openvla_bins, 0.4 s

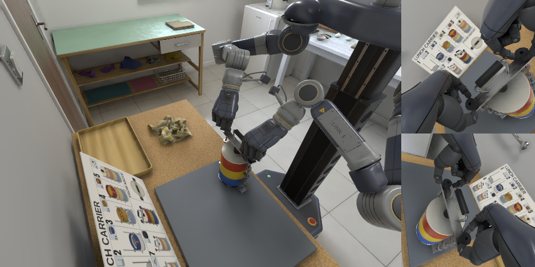R 94 -14 740, -2 72 69, -30 66 -69, 11, tips 15 26 124, 16 60 126, 6 44 67, -10 42 59, -22 41 54. L 161 70 652, -1 76 65, 95 -19 23, 16, tips 14 -25 124, 16 -68 125, 7 -44 72, -10 -40 64, -21 -40 58. Base. Camera 707, 2 -72 -69

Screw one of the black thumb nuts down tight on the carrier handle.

128 128 128 128 128 128 0 128 128 128 128 128 128 128 128 128 128 128 128 128 128 128 123 124 132 128 128 128 42 128 128 128 128 128 128 128 128 128 128 128 128 128 129 129 128 128 128
